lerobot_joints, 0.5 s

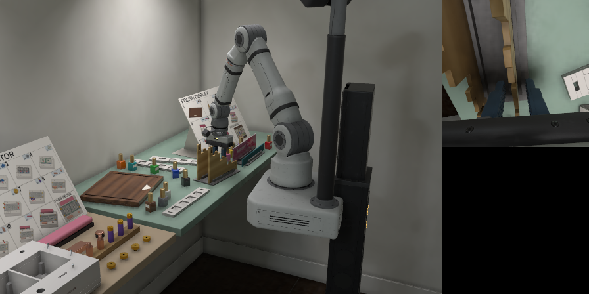R joints 40 36 117 1 28 -114, 420 -298 42, 0 1 -100, 96 -28 0, 28. Torso joints 522. Camera -242 1734 807, 29 -90 -31, -95 -31 1
{"j1.pos": 39.8, "j2.pos": 35.5, "j3.pos": 116.9, "j4.pos": 0.6, "j5.pos": 28.0, "j6.pos": -114.1, "grip.pos": 26, "t1.pos": 522.3}

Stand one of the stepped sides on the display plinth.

{"j1.pos": 39.8, "j2.pos": 35.9, "j3.pos": 116.9, "j4.pos": 0.6, "j5.pos": 27.4, "j6.pos": -114.1, "grip.pos": 26, "t1.pos": 522.3}
